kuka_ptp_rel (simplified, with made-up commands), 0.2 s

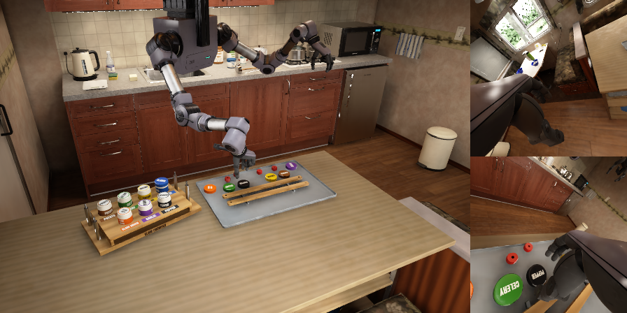R joints 36 13 65 49 -109 -95, 539 -282 921, -1 1 -100, -17 98 1, 60, tips 15 9 124, 24 84 125, 5 84 125, -11 40 66, -27 38 59. L joints 35 44 109 45 -102 14, 539 460 1214, 0 1 -100, -100 -1 0, 66, tips 15 -6 125, 24 -88 125, 5 -87 126, -11 -40 66, -27 -38 59. Torso joints 789. Base. Camera 1246 -1312 1673, -51 71 -48, 81 59 1

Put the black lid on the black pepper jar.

R: PTP_REL {A1 0.36, A2 -1.52, A3 -3.73, A4 -2.17, A5 2.86, A6 -2.37}
R: GRIP(60.0)
L: PTP_REL {A1 0.00, A2 0.07, A3 -0.03, A4 0.04, A5 0.02, A6 -0.03}
